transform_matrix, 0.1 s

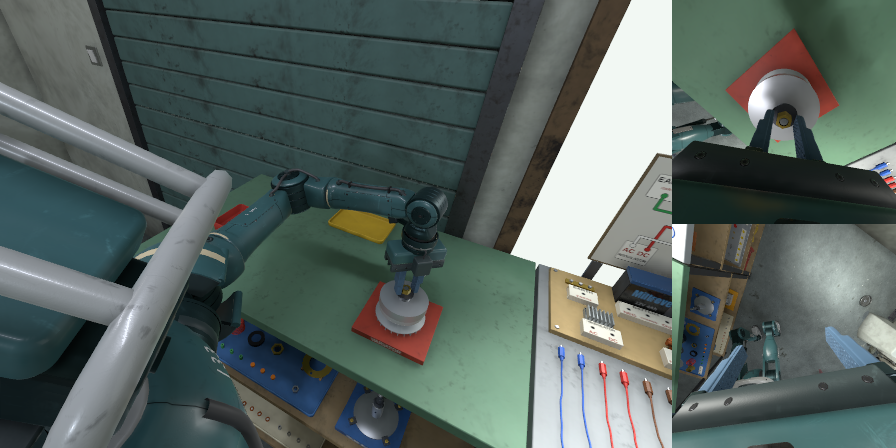R 384 -317 322, 0 0 -100, 0 -100 0, 110. L 465 297 118, 0 0 -100, 100 1 0, 28. Base. Camera 202 -155 633, 17 80 -58, 98 -18 4
right matrix: 1.000 -0.002 0.000 0.384 -0.002 -1.000 -0.001 -0.317 0.000 0.001 -1.000 0.322; gripper: 0.110
left matrix: -0.013 1.000 -0.003 0.465 1.000 0.013 0.004 0.297 0.004 -0.003 -1.000 0.118; gripper: 0.028
base: 0.000 0.000 0.000

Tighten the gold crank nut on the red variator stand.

left matrix: -0.022 1.000 -0.002 0.464 1.000 0.022 0.004 0.297 0.004 -0.002 -1.000 0.118
